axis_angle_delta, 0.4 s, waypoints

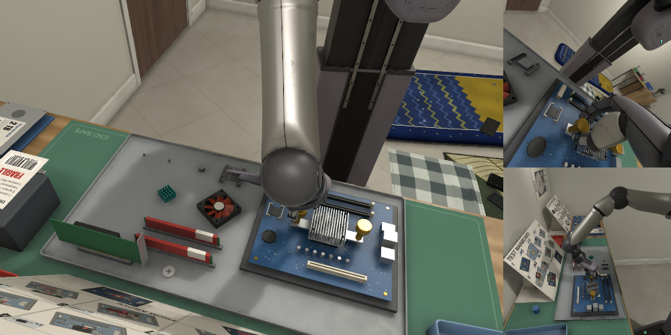R 459 -241 871, 0 0 -100, -83 56 0, 22, tips 13 23 105, 20 56 105, 5 58 105, -8 34 56. Base. Camera 832 -347 1361, -69 4 -73, 0 100 6

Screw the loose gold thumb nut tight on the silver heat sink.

position: -0.1 -0.1 0.0; rotation: 0.00 0.01 -1.00 38.3; gripper: 0.2; thumb: 0.2 2.2 -0.8; index: -0.1 -1.1 -0.3; middle: 0.0 -1.2 -0.4; ring: 0.0 0.0 -0.3
base: 0.0 0.1 0.0
